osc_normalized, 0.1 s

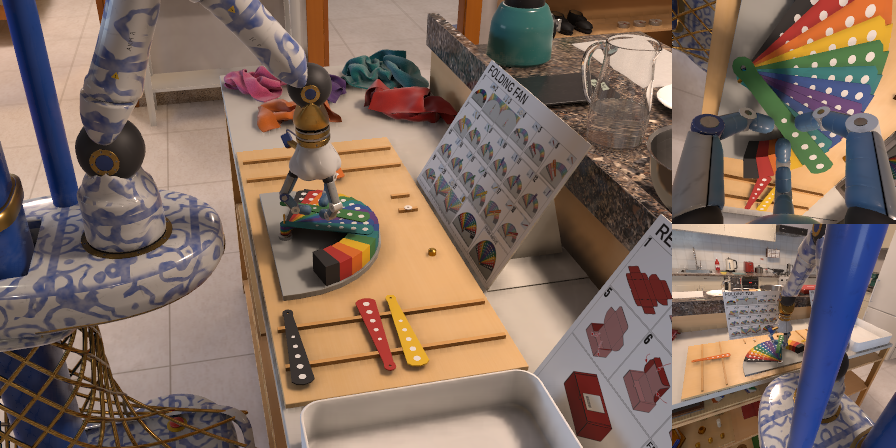R 406 -20 884, 4 4 -100, 99 -10 3, 25, tips 0 -21 132, 20 10 132, -17 8 132. Base. Camera 216 -1170 1573, 16 84 -52, 98 -20 -2

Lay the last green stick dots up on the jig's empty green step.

[-0.006, 0.009, -0.008, 0.003, 0.000, 0.007, 0.86, 0.000, 0.000, 0.000, 0.000, 0.000, 0.000, 0.000, 0.000, 0.000, 0.000, 0.000, 0.000]
